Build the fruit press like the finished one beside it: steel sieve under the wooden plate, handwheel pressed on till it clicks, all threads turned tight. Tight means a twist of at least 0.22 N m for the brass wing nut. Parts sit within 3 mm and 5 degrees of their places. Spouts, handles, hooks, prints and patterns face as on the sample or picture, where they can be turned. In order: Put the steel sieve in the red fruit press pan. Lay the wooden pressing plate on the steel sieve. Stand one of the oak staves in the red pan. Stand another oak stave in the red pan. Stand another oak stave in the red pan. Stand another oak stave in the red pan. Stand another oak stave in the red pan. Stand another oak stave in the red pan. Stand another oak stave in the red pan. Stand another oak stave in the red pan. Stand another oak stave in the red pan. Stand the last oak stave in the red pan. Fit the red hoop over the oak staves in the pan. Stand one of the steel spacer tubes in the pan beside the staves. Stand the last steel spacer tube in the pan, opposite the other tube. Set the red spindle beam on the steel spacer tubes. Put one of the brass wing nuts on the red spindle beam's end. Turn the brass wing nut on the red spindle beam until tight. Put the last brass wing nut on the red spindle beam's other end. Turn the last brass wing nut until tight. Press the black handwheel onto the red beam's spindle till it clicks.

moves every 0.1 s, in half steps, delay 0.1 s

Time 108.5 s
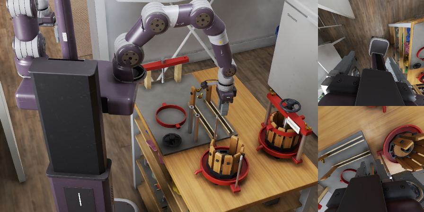C540 R572808607500600500518500402032e540688602 L378761672500600499600500492094e380649629

R483502537500462500500
R484502535502462501500
R484502535502462501500
R484502533500462500500
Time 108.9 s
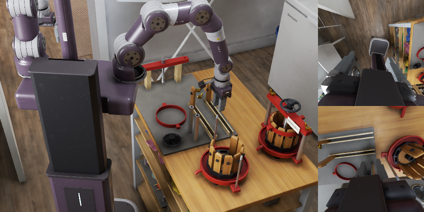C540 R569809615500600500545500411032e539688607 L378761672500600499600500492094e380649629

R482502534500460500500
R482502534500462500500
R484502533500462500500
R482504532500462500500
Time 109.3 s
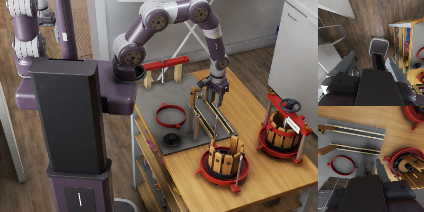C540 R565810622500600500569500427032e538689613 L378761672500600499600500492094e380649629

R482504534502462501500
R482502534502462501500
R481502536500462500500
R481502536500462500500
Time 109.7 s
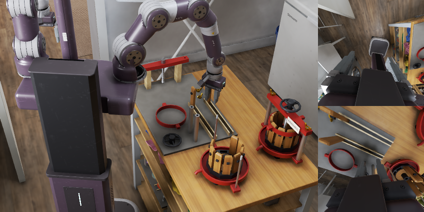C540 R562811630500600500586500449032e536690618 L378761672500600499600500492094e380649629

R479504538500462500500
R478504540501462498500
R478504541501462498500
R477502543502462501500
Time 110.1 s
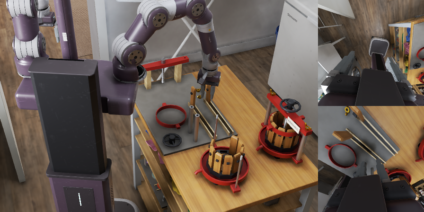C540 R558812638500600500597499476032e534691624 L378761672500600499600500492094e380649629

R475504545502460501500
R474504547500460500500
R471504552500462500500
R467506557500462500500
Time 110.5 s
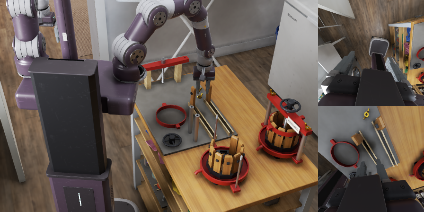C540 R553813649500600499600500505032e530692631 L378761672500600499600500492094e380649629

R466506561502464501500
R466506559502466501500
R472504546500472500500
R480502532500482500500
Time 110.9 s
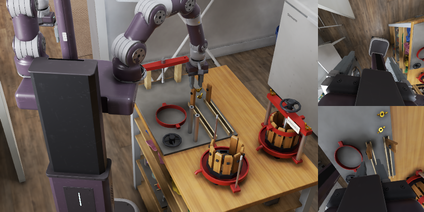C540 R547815661500600499595500531032e525694640 L378761672500600499600500492094e380649629

R489500516502492501500
hold
hold
hold
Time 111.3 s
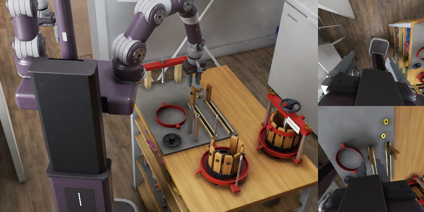C540 R545816664500600500593500536032e523695642 L378761672500600499600500492094e380649629

hold
R497498497
hold
hold
hold
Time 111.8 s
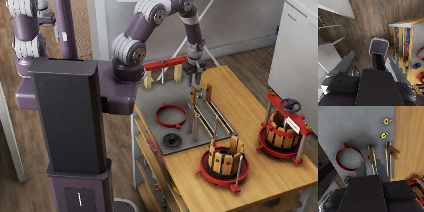C540 R545816664500600500593500536032e523695642 L378761672500600499600500492094e380649629

R501506496
R503518497
R503532497
R503542497
R501536498
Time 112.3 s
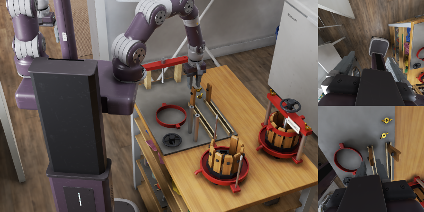C540 R545820664500600500593500536032e525699643 L378761672500600499600500492094e380649629

R501524498501500498491
R499510498
R499504498
hold
